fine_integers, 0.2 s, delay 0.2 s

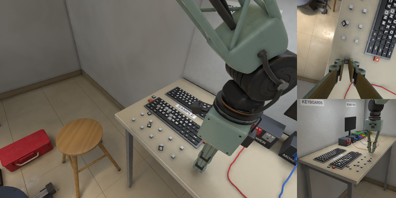R 815 -606 42, 1 0 -100, 99 12 1, 15. Base. Camera 506 -639 495, 56 52 -65, 73 -68 8
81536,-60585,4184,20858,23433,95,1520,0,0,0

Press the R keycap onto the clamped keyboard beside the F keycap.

85472,-53477,4973,26046,17608,-51,1163,6,-3,0
